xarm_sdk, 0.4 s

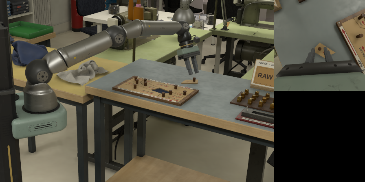R 783 -90 53, 9 -43 -90, -98 -20 0, 30. Base. Camera -418 -1799 768, 43 82 -37, 89 -45 2
arm.set_servo_cartesian([783.0, -90.2, 53.0, -179.9, -26.2, -78.5])
arm.set_gripper_position(234)
base.move(0.0, 0.0, 0.0)

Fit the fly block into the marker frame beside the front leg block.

arm.set_servo_cartesian([784.1, -95.2, 30.7, -179.8, -26.2, -78.5])
